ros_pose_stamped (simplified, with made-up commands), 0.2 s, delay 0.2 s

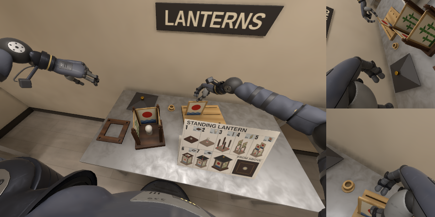R 645 -91 225, -9 39 -92, 97 23 0, 28, tips 15 25 124, 23 68 125, 6 69 126, -10 40 66, -21 39 59. L 476 466 371, 40 12 -91, -29 96 0, 50, tips 15 -14 124, 23 -80 125, 6 -79 125, -10 -40 66, -21 -39 60. Base. Head 12 50. Camera 125 16 704, 62 13 -77, 21 -98 0
right_pose: {position: {x: 0.6451, y: -0.0909, z: 0.2248}, orientation: {x: -0.606, y: -0.769, z: -0.126, w: 0.160}}
right_gripper: {position: 0.0284}
right_thumb: {thumb_x: 0.0148, thumb_y: 0.0250, thumb_z: 0.1242}
right_index: {index_x: 0.0234, index_y: 0.0683, index_z: 0.1253}
right_middle: {middle_x: 0.0060, middle_y: 0.0685, middle_z: 0.1257}
right_ring: {ring_x: -0.0099, ring_y: 0.0399, ring_z: 0.0657}
right_little: {little_x: -0.0210, little_y: 0.0386, little_z: 0.0594}
left_pose: {position: {x: 0.4758, y: 0.4663, z: 0.3712}, orientation: {x: -0.145, y: 0.966, z: 0.031, w: 0.214}}
left_gripper: {position: 0.0501}
left_thumb: {thumb_x: 0.0153, thumb_y: -0.0144, thumb_z: 0.1241}
left_index: {index_x: 0.0233, index_y: -0.0796, index_z: 0.1255}
left_middle: {middle_x: 0.0063, middle_y: -0.0793, middle_z: 0.1253}
left_ring: {ring_x: -0.0097, ring_y: -0.0404, ring_z: 0.0659}
left_little: {little_x: -0.0215, little_y: -0.0391, little_z: 0.0595}
base: {forward: 0.0000, left: 0.0000, turn_left: 0.000}
head: {pan: 0.211, tilt: 0.881}

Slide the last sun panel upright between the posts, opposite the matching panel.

right_pose: {position: {x: 0.6499, y: -0.0979, z: 0.2157}, orientation: {x: -0.610, y: -0.765, z: -0.128, w: 0.160}}
right_thumb: {thumb_x: 0.0149, thumb_y: 0.0248, thumb_z: 0.1243}
right_index: {index_x: 0.0234, index_y: 0.0684, index_z: 0.1253}
right_middle: {middle_x: 0.0060, middle_y: 0.0686, middle_z: 0.1257}
right_ring: {ring_x: -0.0100, ring_y: 0.0399, ring_z: 0.0657}
right_little: {little_x: -0.0213, little_y: 0.0390, little_z: 0.0591}
left_pose: {position: {x: 0.4756, y: 0.4670, z: 0.3708}, orientation: {x: -0.145, y: 0.966, z: 0.031, w: 0.213}}
left_gripper: {position: 0.0498}
left_thumb: {thumb_x: 0.0152, thumb_y: -0.0145, thumb_z: 0.1241}
left_index: {index_x: 0.0238, index_y: -0.0799, index_z: 0.1253}
left_middle: {middle_x: 0.0062, middle_y: -0.0789, middle_z: 0.1253}
left_ring: {ring_x: -0.0097, ring_y: -0.0402, ring_z: 0.0654}
left_little: {little_x: -0.0212, little_y: -0.0391, little_z: 0.0597}
head: {pan: 0.209, tilt: 0.881}
